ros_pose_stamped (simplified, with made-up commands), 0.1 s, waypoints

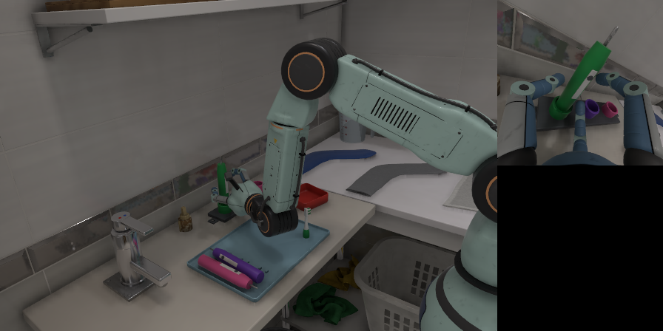R 631 3 87, 94 -33 -9, -33 -94 -1, 55, tips 0 -35 147, 31 18 147, -31 18 147. Base. Camera -75 696 573, 61 -69 -39, -76 -65 -6
pose: {position: {x: 0.6305, y: 0.0030, z: 0.0871}, orientation: {x: 0.726, y: -0.127, z: 0.667, w: 0.112}}
gripper: {position: 0.0554}
thumb: {thumb_x: 0.0000, thumb_y: -0.0353, thumb_z: 0.1468}
index: {index_x: 0.0310, index_y: 0.0180, index_z: 0.1467}
middle: {middle_x: -0.0310, middle_y: 0.0181, middle_z: 0.1469}
base: {forward: 0.0000, left: 0.0000, turn_left: 0.000}

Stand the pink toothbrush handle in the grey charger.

pose: {position: {x: 0.6307, y: 0.0030, z: 0.0875}, orientation: {x: 0.729, y: -0.131, z: 0.663, w: 0.109}}
gripper: {position: 0.0548}
thumb: {thumb_x: 0.0000, thumb_y: -0.0361, thumb_z: 0.1470}
index: {index_x: 0.0301, index_y: 0.0176, index_z: 0.1464}
middle: {middle_x: -0.0308, middle_y: 0.0182, middle_z: 0.1471}
base: {forward: -0.0004, left: 0.0001, turn_left: 0.000}
